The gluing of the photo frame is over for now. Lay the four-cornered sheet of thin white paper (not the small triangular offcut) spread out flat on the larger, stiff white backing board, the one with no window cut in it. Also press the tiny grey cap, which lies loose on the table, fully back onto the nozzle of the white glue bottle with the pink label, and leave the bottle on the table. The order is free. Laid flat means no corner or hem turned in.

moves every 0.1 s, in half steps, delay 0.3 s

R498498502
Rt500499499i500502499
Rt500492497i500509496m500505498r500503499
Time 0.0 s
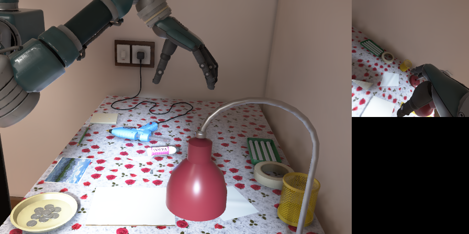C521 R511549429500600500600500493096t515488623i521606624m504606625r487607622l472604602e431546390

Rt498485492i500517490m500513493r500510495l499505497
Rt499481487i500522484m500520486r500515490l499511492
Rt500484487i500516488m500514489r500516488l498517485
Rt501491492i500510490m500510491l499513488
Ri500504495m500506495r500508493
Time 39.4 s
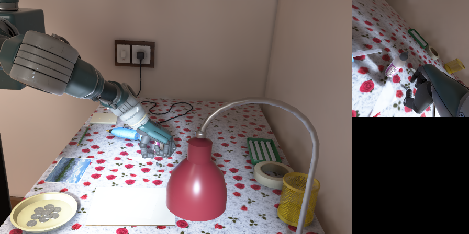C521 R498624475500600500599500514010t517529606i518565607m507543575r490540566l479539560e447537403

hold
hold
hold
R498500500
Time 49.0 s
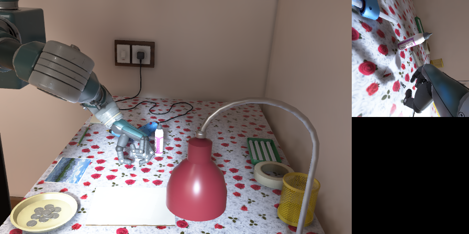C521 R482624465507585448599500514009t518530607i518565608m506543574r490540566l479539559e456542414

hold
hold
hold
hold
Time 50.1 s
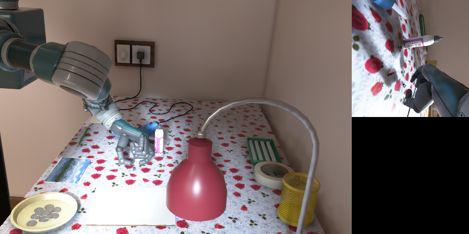C521 R482625465510579439599500516009t518530607i518565608m506543574r490540566l479539559e459544420

R498506502
R498506502
R498506502
R498506502
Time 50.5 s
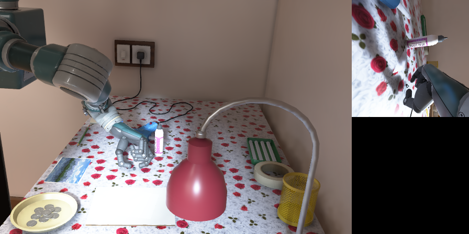C521 R482627465510579439599500516009t518530607i518565608m506543574r490540566l479539559e460545420

R500504502
R500506502
R498498502t500499500
hold
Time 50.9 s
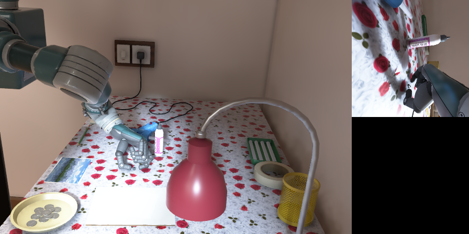C521 R482628465510579439599500516009t517530607i518565608m506543574r490540566l479539559e460546420

hold
hold
hold
hold
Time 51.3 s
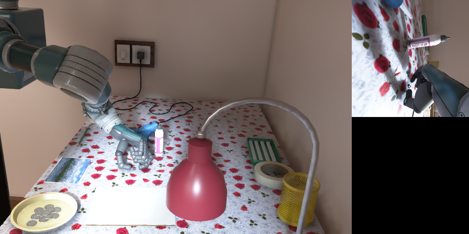C521 R482628465510579439599500516010t517529606i518565608m506543574r490540566l479539559e460546420

Rt501505500i501495500
hold
Rt500504500i500495500
Ri500495500
R500500502t500501500i501495500
Rt500502500i501495500
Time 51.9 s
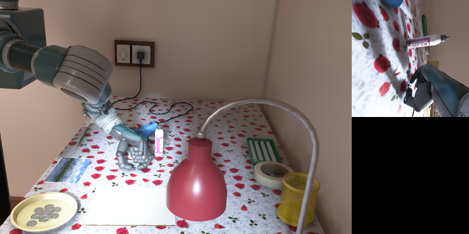C521 R482628465510579439599500516003t518533607i518560608m506543574r490540566l479539559e460546420

Rt500503500i501495500
Rt500503500i500495500
Rt500500499i500499499
Rt500502498i500497498m500500498r500500499l500500499
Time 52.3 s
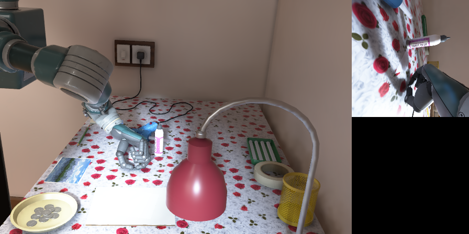C521 R482628465510579439599500516000t518535607i519555608m506543574r490540566l479539559e460546420

R498500502t501503497i501497497m500500497r500500497l500500497
R498498502t501503499i501497499m500500497
Ri500498499m500500497r500500497l501500497
Rm500500497r500500497l500501498
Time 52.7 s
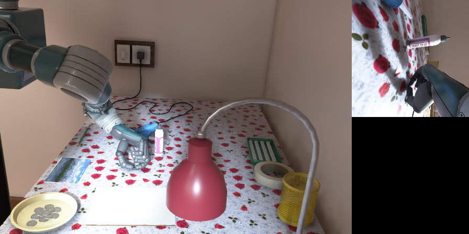C521 R482628465510579439599500516000t517535606i519554608m506543572r490540564l479539558e460546420

Rr500501498
hold
hold
hold
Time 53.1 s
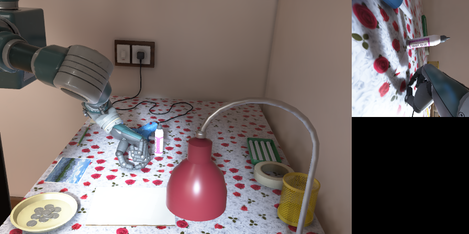C521 R482628465510579439599500516000t518535607i519554608m506544569r490541561l479540555e460546420

R498494502
R498490502
R500486500508498502500
R500486500520498505500
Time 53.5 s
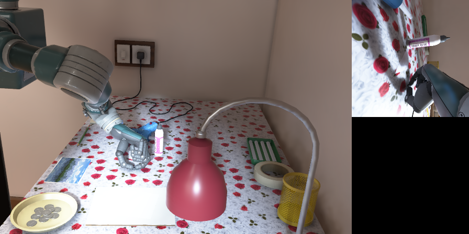C521 R482627465510579439599500516000t518535607i519554608m506543568r491541561l479540555e460546420

R500486498530498505500
R500490498536500507500
R502494498540498508500
R502496498540498508500
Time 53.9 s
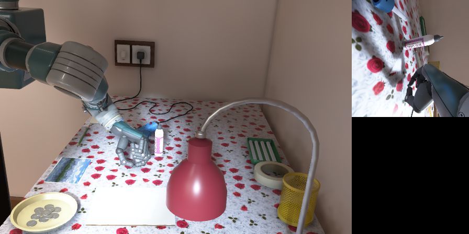C521 R482625465508586449599500517000t518535607i519554608m506543568r491541561l479540555e456542413

R502498498540498508500
R500500498540498508500
R502500498542498508500
R500500500542498508500
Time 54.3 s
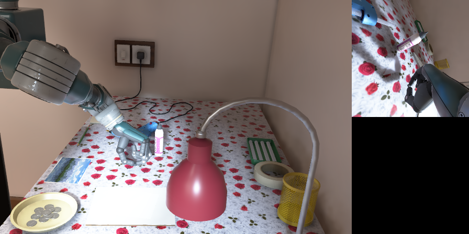C521 R483625466503597477598501518000t518535607i519554608m506543568r491541561l479540555e444541400

R502500500542498510500
R500500500540498510500e435516460
R502500498540498508500
R500504498540498508500
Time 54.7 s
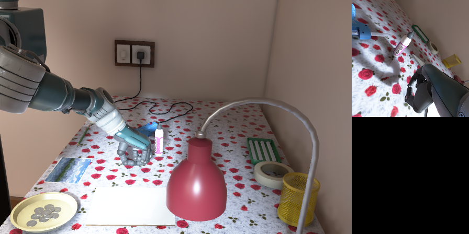C521 R483625466498600502598501520000t518535607i519554608m506543568r491541561l479540555e431542390

R502506498540498508500
R502508500540498510500
R500506500538498507500
R500506500534500505500
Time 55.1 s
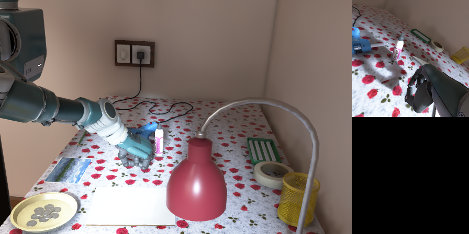C521 R483626467492594532598501522000t518535607i519554608m506543568r491541561l479540555e422544385

R500506500524500505500
R500506502516500503500
R500504504
Rt499502499
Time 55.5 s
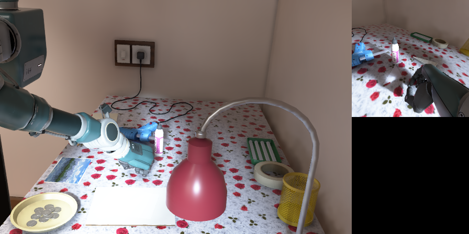C521 R483627467488586550597500522000t518535607i519554608m506543568r491541561l479540555e420543384

R498500502500500500500
hold
hold
hold
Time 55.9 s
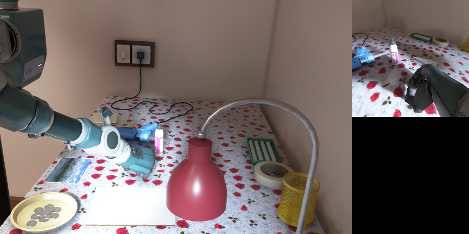C521 R483627467488584553597500523000t517535607i519554608m506543568r491541561l479540555e420543384

hold
hold
R498500504
hold
R498500504
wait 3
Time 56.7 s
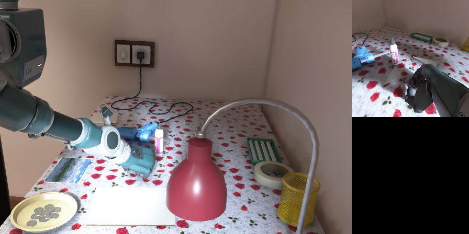C521 R484627467488584553597500523000t517535607i519554608m506543568r491541561l479540555e420543384

R498502504
R498504504
R498506502
R498506502
hold
R498504504
R498500502
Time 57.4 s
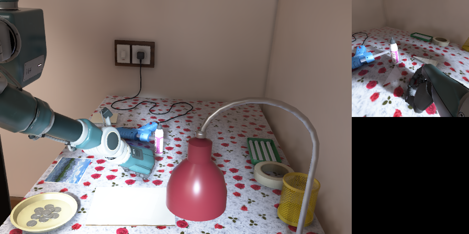C521 R483628467488584553597500523000t517535607i519554608m506543568r491541561l479540555e421544384

hold
hold
hold
hold
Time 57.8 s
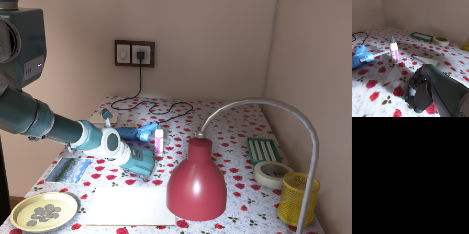C521 R483629467488584553597500523000t517535606i519554608m506543568r491541561l479540555e421544384

hold
Rt500501499
Rt500501500i500499500
Rt500499500i500501500
Rt500498500i500502500
Rt500497500i500503500
Rt500496501i499503500
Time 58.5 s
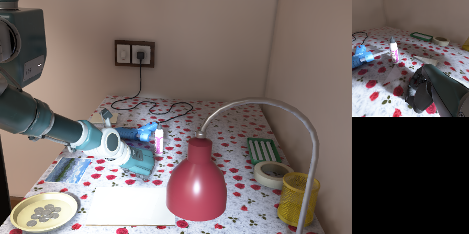C521 R483629467488584553597500523000t517535606i519554608m506543568r491541561l479540555e420544384

Rt500493502i499508500m500500502r500500501l500500501
Rt500492502r500500502l500499502
R498500504t500493501m500499503l501499503
Rt500496499m500499503r500500502
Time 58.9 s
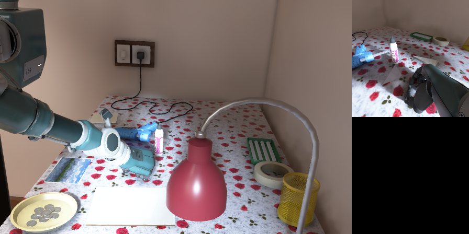C521 R483629467488584553597500523005t517531607i518559608m506543569r491541561l478540555e420544384

Rm500500503r499500502l500500502
Rr499500502
Rt500502500m500501502r500499502l500500501
Rt500501500i500499499m500501501
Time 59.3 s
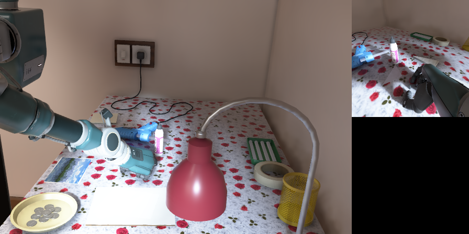C521 R483629467488584553597500523013t517525607i518564608m506542572r491541563l479539558e421544384

Rt500504499i500496498m500500498r500500499l501500498
Rm500500497r500500497
R498496502t500503499m500500497l501500497
R498490502t500501501i499503501m500500502r500500502l500500502
R496482506498502502500m500500502r500500502l500500502
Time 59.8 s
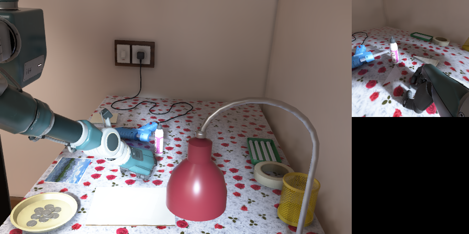C521 R483629467488584553597500523009t517528606i518561607m506543572r490540564l479539558e420544384

R496476506488512502500m500500502r500500502
R496474506480524503500m500500502r500500501l500500501
R496480500476530503500
R498488502474532501500
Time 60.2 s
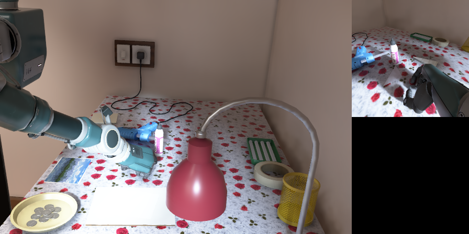C521 R483626468488585551598501520009t517529607i518564608m506543573r490540565l479539559e419544384

R498494502474530501500
R498496504474530503500
R498496502476530503500
R498496504476530503500
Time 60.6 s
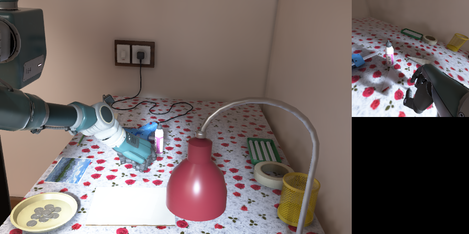C521 R483623467497594535600505495009t517529607i518564608m506543574r490540566l479539559e419549384

R496496502474530503500
R496496504474530503500e563498536
R498496502474530503500
R498496502474528503500e566490547
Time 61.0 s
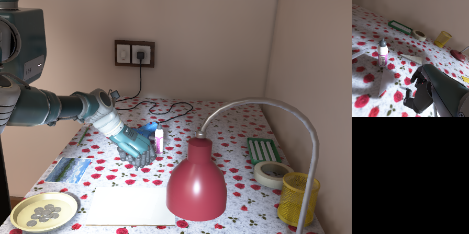C521 R483623467500598522597505476009t517529607i518564608m506543574r490540566l479539559e428551389

R498498502478524503500
R498498502484518503500
R498500502490512504500
R498500502494506502500
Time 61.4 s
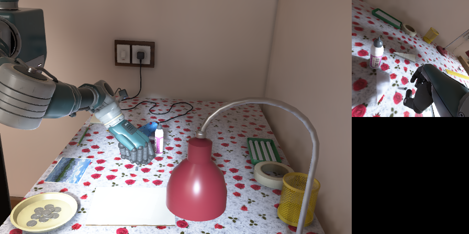C521 R483622466501600505590501457009t517529607i518564608m506543574r490540566l479539559e440550397

R498500502496502500500
hold
hold
hold
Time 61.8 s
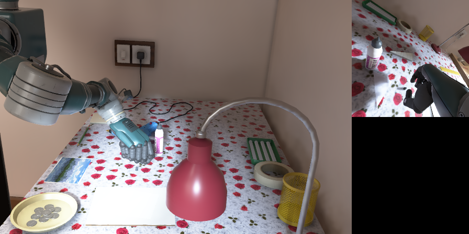C521 R483622466500600500588500452009t517529607i518564608m506543574r490540566l479539559e444550401

hold
R498510504
R496522504
R496528504
R496524502
hold
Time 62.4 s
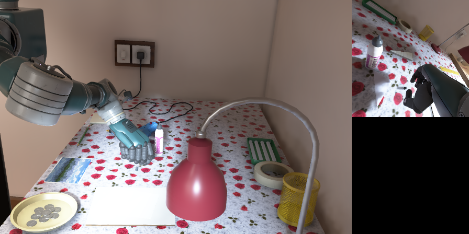C521 R483624466500600500588500452009t517529607i518564608m506543574r490540566l479539559e444551401

R498504502
hold
hold
R500500502
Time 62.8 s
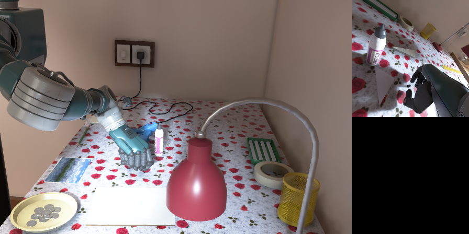C521 R482628466500600500588500452009t517529607i518564608m506543574r490540566l479539559e444553401

R500502502
R498506502
R498506502
R498506502
R500506502
R498506502
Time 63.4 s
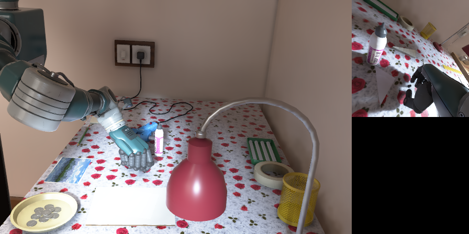C521 R482629466500600500588500452009t517529607i518564608m506543574r490540566l479539559e444554402

R498498502
hold
hold
hold
